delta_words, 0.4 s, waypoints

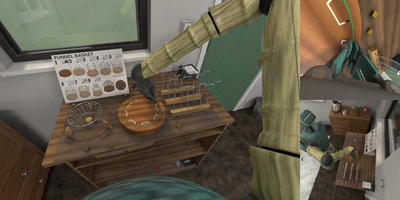R 6 534 570, 21 93 31, 47 -37 80, 4. Base. Head -9 44. Camera 1458, 0 70 72, 100 0 0

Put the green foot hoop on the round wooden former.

R right 2 down 2 away 2 tipnear 11 tipleft 7 open 15 B500500501
